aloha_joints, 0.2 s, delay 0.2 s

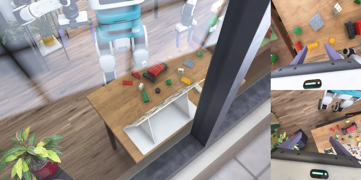R joints 98 51 -66 113 -72 115 -112, 377 -227 372, 0 0 -100, 0 100 0, 128. L joints 90 108 -120 139 -113 70 54, 211 394 85, 0 -1 -100, 32 -95 1, 78. Torso joints 395. Base. Camera 1348 -73 1215, -59 6 -81, 17 98 -5
[1.569, 1.887, -2.095, 2.428, -1.981, 1.230, 0.941, 0.61, 1.710, 0.884, -1.150, 1.976, -1.256, 2.012, -1.959, 1.00, 0.395, 0.000, 0.000, 0.000]

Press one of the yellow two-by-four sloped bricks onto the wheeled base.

[1.551, 1.971, -2.146, 2.420, -2.034, 1.190, 1.015, 0.61, 1.708, 0.885, -1.151, 1.980, -1.258, 2.009, -1.958, 1.00, 0.396, 0.000, 0.000, 0.000]
